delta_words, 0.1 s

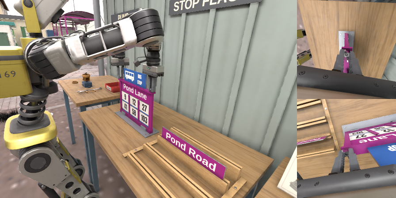R 24 228 760, 0 100 1, -62 -1 79, 13. L -181 227 1034, 0 100 0, 90 0 43, 13. Base. Camera 493, 1 35 94, 100 -3 0

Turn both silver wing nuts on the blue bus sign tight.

R right 0 cw 29 close 12 L right 0 cw 28 close 12 B500500500
